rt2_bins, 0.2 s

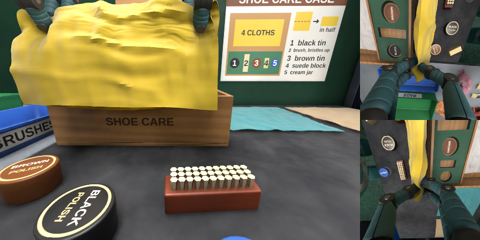R 385 -24 185, -1 0 -100, 100 0 -1, 0, tips 0 -7 141, 12 3 144, -12 4 145. L 389 165 188, 0 0 -100, -100 -2 0, 0, tips 0 4 140, 12 -6 145, -12 -7 145. Base. Head 0 17. Camera 182 0 125, 96 0 -29, 0 -100 0

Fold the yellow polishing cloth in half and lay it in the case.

0 140 127 124 128 126 128 255 128 128 128 128 128 128 128 128 128 141 127 125 128 126 128 255 128 128 128 128 128 128 128 128 128 128 128 128 128 128
